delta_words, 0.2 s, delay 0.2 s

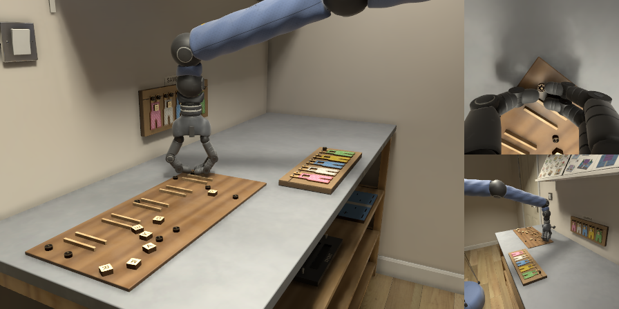R -114 403 1177, 1 100 0, 99 -1 10, 7, tips 0 -16 158, 15 14 160, -15 14 160. Base. Camera 418, 0 28 96, 100 -1 0

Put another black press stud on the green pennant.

R left 1 near 1 tipaway 0 open 3t500498500i500502500m500502500 B500500500
